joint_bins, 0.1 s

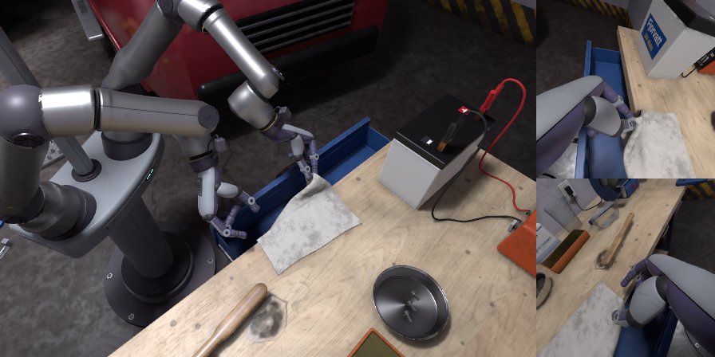R joints -33 39 91 113 -68 8, 554 -70 969, 76 12 -64, -16 -92 -35, 26, tips 17 18 137, 25 84 138, 5 37 98, -11 31 88. L joints -9 35 90 113 -27 -37, 652 134 944, 54 -55 -64, -42 -83 36, 0, tips 16 -40 138, 23 -55 138, 5 -32 81, -11 -28 70. Camera 750 -414 1654, -22 56 -80, 94 35 -2

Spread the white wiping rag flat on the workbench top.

130 129 125 125 134 118 63 128 128 128 128 128 128 128 128 128 128 128 128 128 128 128 128 128 128 1 128 128 128 128 128 128 128 128 128 128 128 128
